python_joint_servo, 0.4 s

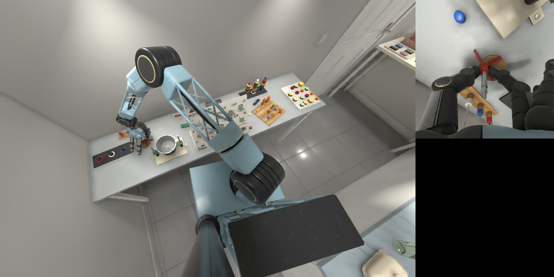R joints -30 64 25 87 -37 38 -73, 564 540 56, -1 0 -100, -83 56 0, 14, tips 0 -20 175, 30 120 161, 0 16 177, -30 120 161. Torso joints 702. Base. Camera 2 190 983, 44 -10 -89, -22 -97 0
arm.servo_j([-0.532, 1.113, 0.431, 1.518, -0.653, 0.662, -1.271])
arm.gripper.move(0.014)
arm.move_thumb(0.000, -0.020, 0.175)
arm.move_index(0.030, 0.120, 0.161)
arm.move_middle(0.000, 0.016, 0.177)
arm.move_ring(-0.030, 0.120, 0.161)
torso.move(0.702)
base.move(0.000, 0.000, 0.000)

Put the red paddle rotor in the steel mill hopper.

arm.servo_j([-0.513, 1.058, 0.458, 1.544, -0.638, 0.699, -1.295])
arm.gripper.move(0.000)
arm.move_thumb(0.000, -0.009, 0.171)
arm.move_index(0.030, 0.108, 0.170)
arm.move_middle(0.000, 0.001, 0.171)
arm.move_ring(-0.030, 0.108, 0.170)
